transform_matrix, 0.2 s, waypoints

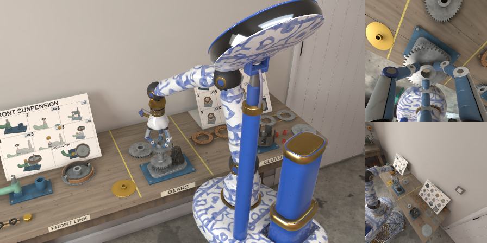R 441 89 158, 1 0 -100, -33 -94 0, 34, tips 0 -22 146, 21 13 146, -24 14 146. Base. Camera -603 923 1162, 61 -56 -56, -69 -72 -2
matrix: 0.943 -0.332 0.008 0.441 -0.332 -0.943 -0.004 0.089 0.009 0.001 -1.000 0.158; gripper: 0.034; thumb: 0.000 -0.022 0.146; index: 0.021 0.013 0.146; middle: -0.024 0.014 0.146
base: 0.000 0.000 0.000

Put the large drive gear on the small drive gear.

matrix: 0.949 -0.316 0.008 0.441 -0.316 -0.949 -0.004 0.089 0.009 0.001 -1.000 0.155; gripper: 0.019; thumb: 0.000 0.006 0.130; index: -0.016 -0.005 0.119; middle: 0.014 -0.008 0.120
